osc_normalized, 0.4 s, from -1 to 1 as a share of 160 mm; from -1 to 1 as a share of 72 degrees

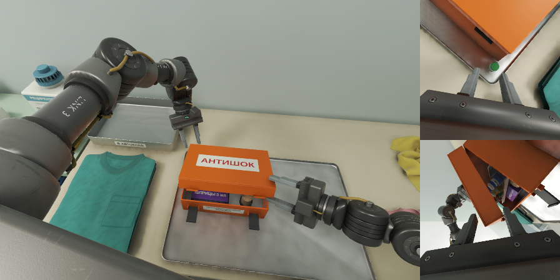R 426 -64 163, 29 89 -35, -60 -12 -79, 52. L 576 239 79, -38 -32 -87, -65 76 0, 41. Base. Camera 124 23 689, 61 19 -77, 30 -95 0

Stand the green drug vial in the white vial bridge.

[0.000, 0.000, 0.000, 0.000, 0.000, 0.000, 0.05, -0.093, -0.033, -0.171, -0.006, -0.001, 0.013, 0.35, 0.000, 0.000, 0.000]
